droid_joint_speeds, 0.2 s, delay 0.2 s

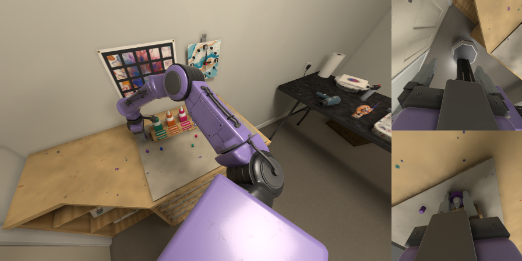R joints 119 14 19 71 -13 -63 -18, 611 -242 912, 0 0 -100, 78 -63 0, 31. L joints 156 53 62 114 -1 -125 101, 360 201 1229, 0 0 -100, 0 -100 0, 94. Torso joints 766. Base. Head -52 48. Camera 99 -62 1479, 41 -52 -75, -79 -62 0

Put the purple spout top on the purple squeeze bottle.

[0.31, 0.20, 0.22, -0.02, -0.01, -0.59, -0.27, 1.00, -0.02, -0.02, 0.00, -0.02, -0.01, 0.01, -0.01, 0.00, 0.000, 0.000, 0.000, 0.00, 0.00, 0.00]
